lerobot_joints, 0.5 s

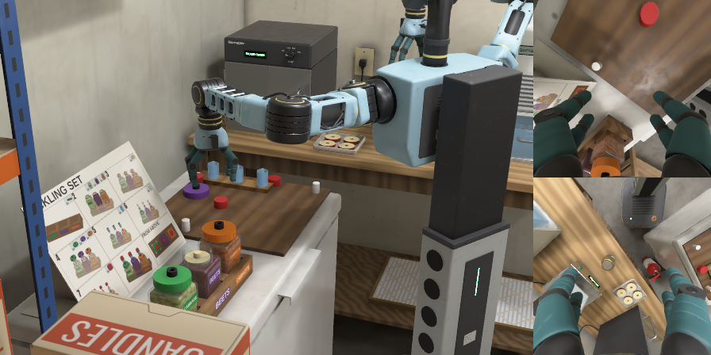R joints -8 133 37 119 -41 88 136, 348 -218 358, 0 0 -100, 0 100 0, 112, tips 19 -66 131, 19 66 131, -19 66 131, -19 -66 131. L joints 73 115 -74 115 -83 88 -104, 289 517 175, -2 0 -100, -27 -96 1, 80, tips 19 48 131, 19 -48 131, -19 -49 131, -19 49 131. Torso joints 735. Base. Camera -1202 1355 905, 76 -51 -40, -56 -83 0
{"right_j1.pos": -7.9, "right_j2.pos": 133.1, "right_j3.pos": 37.4, "right_j4.pos": 118.6, "right_j5.pos": -41.1, "right_j6.pos": 87.9, "right_j7.pos": 135.6, "right_grip.pos": 100, "right_thumb_x.pos": 18.6, "right_thumb_y.pos": -65.9, "right_thumb_z.pos": 131.2, "right_index_x.pos": 18.6, "right_index_y.pos": 65.7, "right_index_z.pos": 131.2, "right_middle_x.pos": -18.6, "right_middle_y.pos": 65.7, "right_middle_z.pos": 131.2, "right_ring_x.pos": -18.6, "right_ring_y.pos": -65.7, "right_ring_z.pos": 131.2, "left_j1.pos": 72.6, "left_j2.pos": 114.8, "left_j3.pos": -73.7, "left_j4.pos": 115.5, "left_j5.pos": -83.3, "left_j6.pos": 88.1, "left_j7.pos": -104.2, "left_grip.pos": 72, "left_thumb_x.pos": 18.6, "left_thumb_y.pos": 48.4, "left_thumb_z.pos": 131.2, "left_index_x.pos": 18.6, "left_index_y.pos": -48.1, "left_index_z.pos": 131.0, "left_middle_x.pos": -18.6, "left_middle_y.pos": -48.5, "left_middle_z.pos": 131.2, "left_ring_x.pos": -18.6, "left_ring_y.pos": 48.6, "left_ring_z.pos": 131.1, "t1.pos": 734.6, "forward.pos": 0.0, "left.pos": 0.0, "turn_left.pos": 0.0}

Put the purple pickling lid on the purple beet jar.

{"right_j1.pos": -7.8, "right_j2.pos": 133.1, "right_j3.pos": 37.4, "right_j4.pos": 118.6, "right_j5.pos": -41.0, "right_j6.pos": 88.0, "right_j7.pos": 135.6, "right_grip.pos": 100, "right_thumb_x.pos": 18.6, "right_thumb_y.pos": -65.8, "right_thumb_z.pos": 131.2, "right_index_x.pos": 18.6, "right_index_y.pos": 65.7, "right_index_z.pos": 131.2, "right_middle_x.pos": -18.6, "right_middle_y.pos": 65.7, "right_middle_z.pos": 131.2, "right_ring_x.pos": -18.6, "right_ring_y.pos": -65.7, "right_ring_z.pos": 131.2, "left_j1.pos": 69.5, "left_j2.pos": 88.8, "left_j3.pos": -72.8, "left_j4.pos": 100.3, "left_j5.pos": -90.8, "left_j6.pos": 87.0, "left_j7.pos": -29.2, "left_grip.pos": 72, "left_thumb_x.pos": 18.6, "left_thumb_y.pos": 48.3, "left_thumb_z.pos": 131.2, "left_index_x.pos": 18.6, "left_index_y.pos": -48.2, "left_index_z.pos": 131.0, "left_middle_x.pos": -18.6, "left_middle_y.pos": -48.2, "left_middle_z.pos": 131.2, "left_ring_x.pos": -18.6, "left_ring_y.pos": 48.4, "left_ring_z.pos": 131.1, "t1.pos": 734.4, "forward.pos": 0.0, "left.pos": 0.1, "turn_left.pos": 0.0}
